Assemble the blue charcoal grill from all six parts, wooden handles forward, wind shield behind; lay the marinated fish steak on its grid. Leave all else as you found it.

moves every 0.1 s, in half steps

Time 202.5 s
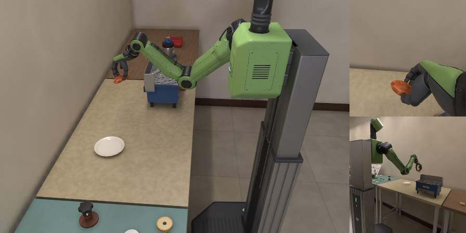C535 R436670588492599494422498563030t515525624i524570625m506570625r490542559e515668575

R503500501 B500500422
B500500421
B500500422
B500500426
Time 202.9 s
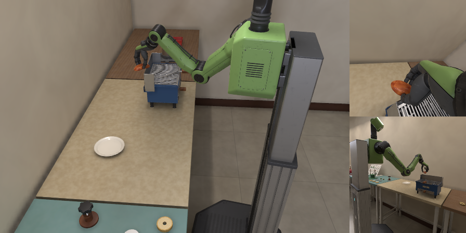C535 R459670620491599496439498579030t515525624i524570625m506570625r490542559e533668589

B500500433
B500500442
R499498498 B500500452
B500500463
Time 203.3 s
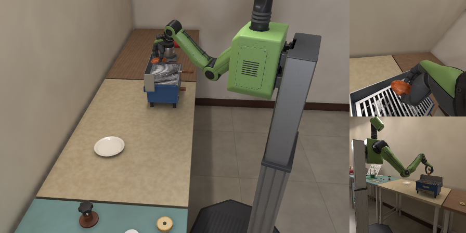C535 R479670639490599497452498588030t515525624i524570625m506570625r490542559e549668596

B500500475
R497500499 B500500488
hold
R497500499
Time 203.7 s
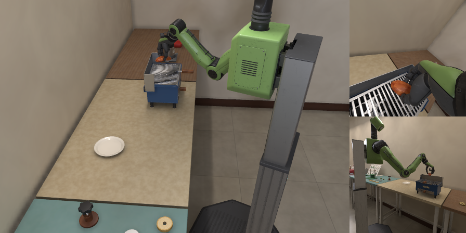C535 R483670642490599497455498589030t515525624i524570625m506570625r490542559e553668598

hold
hold
hold
R512522503499504498500
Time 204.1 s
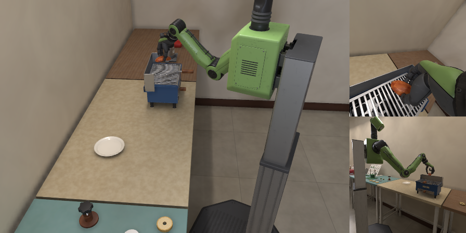C535 R483671642490599497455498589030t515525624i524570625m506570625r490542559e553668598

R520544506498506496500
R518558505
R508560503
R502554499
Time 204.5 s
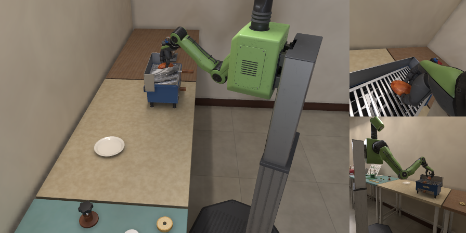C535 R486683643492600497457500590030t515525624i524570625m506570625r490542559e558672596

R501542497498500501500
R499528498
R500520500
hold
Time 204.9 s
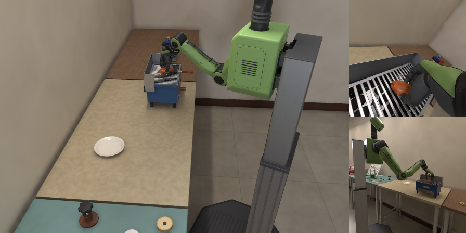C535 R486688643491600496458500591030t515525624i524570625m506570625r490542559e561674594

hold
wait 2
R502508499
R502518499
R500520500
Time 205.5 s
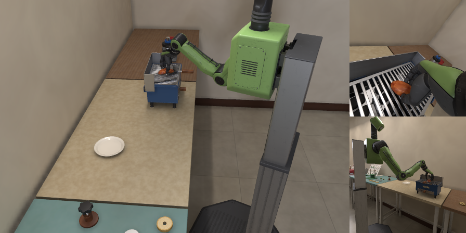C535 R487690643491600496458500591030t515525624i524570625m506570625r490542559e562675594

R499514498
R499506498
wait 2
Rt500503500i500499500m500499500
Rt500496500i500505500m500505500r500499503
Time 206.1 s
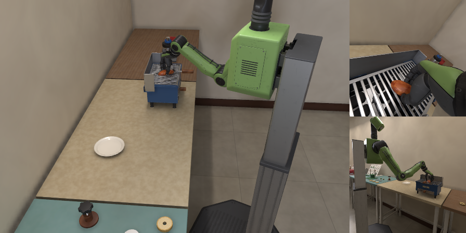C535 R486692643491600496457500590030t515525624i524570625m506570625r490542559e562675593

Rt500488500i500511500m500511500r500499505
Rt500486500i500512500m500511500r500499506
Rm500508500r500499504
hold
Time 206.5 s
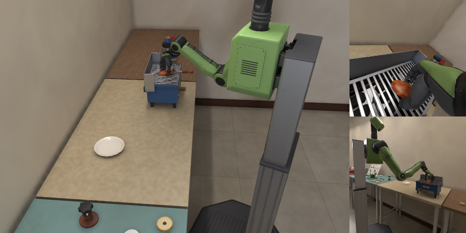C535 R486692643491600496457500590056t515512624i524583626m506582625r490540565e562675593

Rr500500501
hold
R500494500
R500480500
R499462498
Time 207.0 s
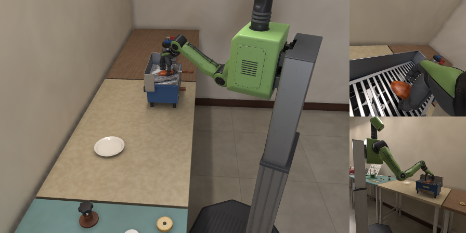C535 R486690643491600496457500590059t515510624i524583626m506584625r490540566e562675594

R501448497
R507438486504500503500t500492500i500508500m500508500
R517430470505500506500t500489500i500511500m500511500
R533432449507498510500t500491500
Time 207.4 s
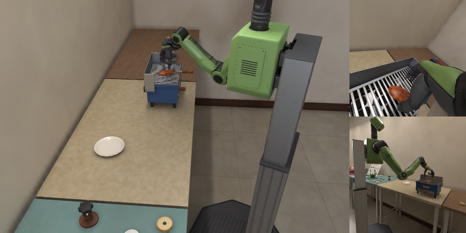C535 R488678640489599498458497590073t515503624i524591626m506591625r490540566e560673595

R545436432508496512500t500496500
R555444421509494514500
R560450416509494514500
R557460424506494513500
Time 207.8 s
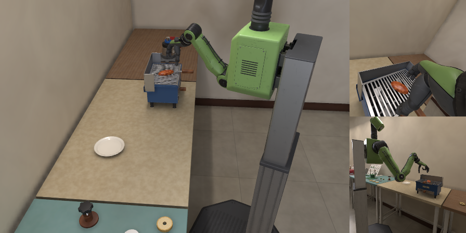C535 R498665625479598504455486588080t515499624i524594626m506594625r490540566e567678592

R547470440504496509500
R530484461503498505500
R512494483
hold
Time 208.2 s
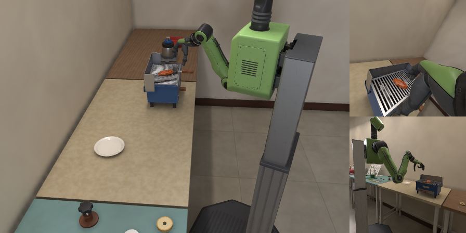C535 R506661616473596507454482587080t515499624i524594626m506594625r490540566e572680590

R497500499
hold
hold
hold
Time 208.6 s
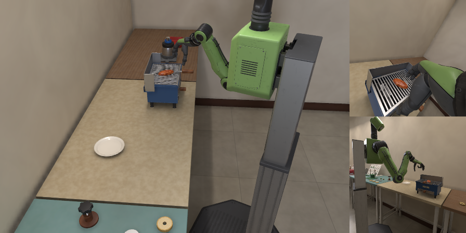C535 R505661616474596506454482587080t515499624i524594626m506594625r490540566e571680590

hold
hold
R500500500500500500500
hold
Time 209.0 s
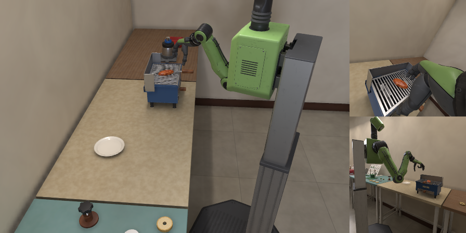C535 R505661616474596506454482587080t515499624i524594626m506594625r490540566e571680590

hold
hold
hold
hold
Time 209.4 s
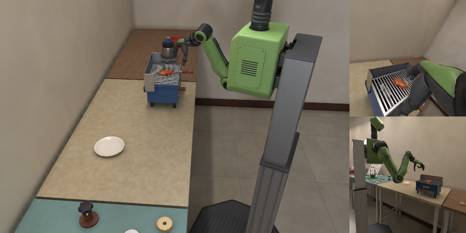C535 R505661616474596506454482587080t515499624i524594626m506594625r490540566e571680590

done
